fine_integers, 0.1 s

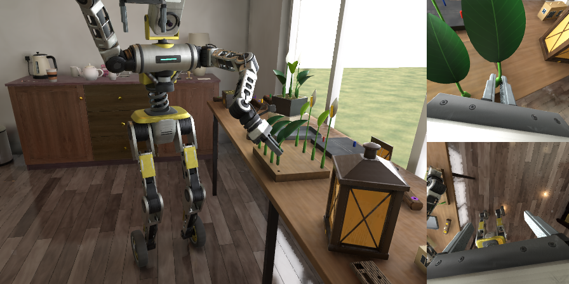R 429 -184 1313, 0 0 -100, 0 -100 0, 110. L 666 207 906, 55 49 -68, 67 -75 0, 11. Base. Camera 1439 -457 1315, -83 43 -35, 46 89 1
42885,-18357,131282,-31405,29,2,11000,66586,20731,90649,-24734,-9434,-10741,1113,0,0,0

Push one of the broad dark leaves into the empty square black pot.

42834,-18353,131293,-31409,36,-11,11000,63913,21156,94249,-24987,-9034,-10850,20,3,2,2
